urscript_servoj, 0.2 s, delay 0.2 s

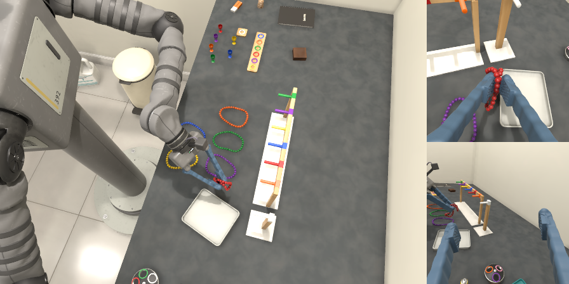R joints -12 37 69 92 -103 116 -118, 347 -600 275, 80 59 -7, 57 -74 34, 124. L joints 64 1 -87 101 47 -81 -97, 497 -244 125, 56 -52 -65, -69 -73 -1, 6. Camera 504 -469 936, -2 40 -92, 100 -6 -5
servoj([-0.2060, 0.6545, 1.2067, 1.6049, -1.7929, 2.0292, -2.0643]) # right
rq_move(0) # right
servoj([1.1212, 0.0197, -1.5130, 1.7567, 0.8150, -1.4223, -1.7009]) # left
rq_move(242) # left

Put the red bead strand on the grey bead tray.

servoj([1.1272, -0.0631, -1.5518, 1.6871, 0.8984, -1.3313, -1.8490]) # left
rq_move(255) # left
